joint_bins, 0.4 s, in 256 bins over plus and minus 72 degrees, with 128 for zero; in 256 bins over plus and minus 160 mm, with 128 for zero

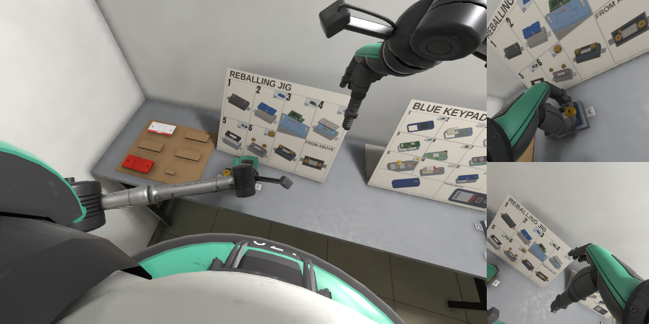R joints 76 48 -68 128 -127 95 -108, 418 -100 391, 0 0 -100, 100 0 0, 96, tips 15 -12 123, 21 106 124, 4 106 125, -13 107 122, -28 104 102. L joints 20 32 -66 106 -6 -76 78, 378 74 55, 1 2 -100, -99 -15 -1, 16, tips 16 -32 124, 24 -62 125, 7 -63 125, -10 -40 59, -21 -40 53. Torso joints 439. Base. Camera 67 18 664, 51 13 -85, 25 -97 0

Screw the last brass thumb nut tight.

128 128 128 128 128 128 128 255 128 128 128 128 128 128 128 128 128 128 128 128 128 128 128 156 151 105 125 182 187 52 1 127 131 130 128 126 129 128 127 129 128 127 127 128 127 126 128 128 128 128
